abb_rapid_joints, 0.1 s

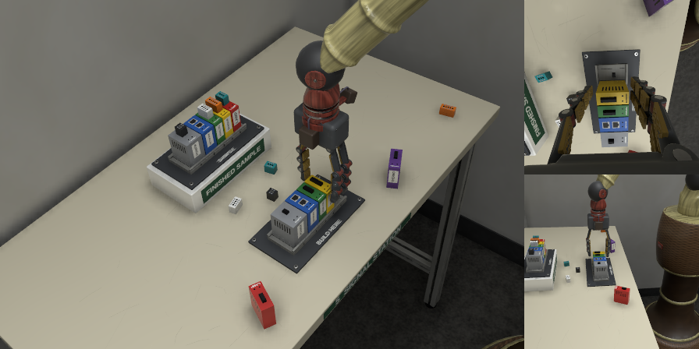R joints -15 26 29 84 1 40 -66, 621 159 958, 0 1 -100, -98 18 0, 69. Torso joints 305. Camera 245 895 1842, 40 -57 -72, -86 -50 -8
MoveAbsJ [-14.8,26.2,29.4,84.3,0.7,39.8,-65.6], vmax, fine, tool0;
g_MoveTo 68.8;
Set_torso [304.7];

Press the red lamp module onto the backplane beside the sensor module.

MoveAbsJ [-14.8,26.1,29.4,84.3,0.7,39.8,-65.6], vmax, fine, tool0;
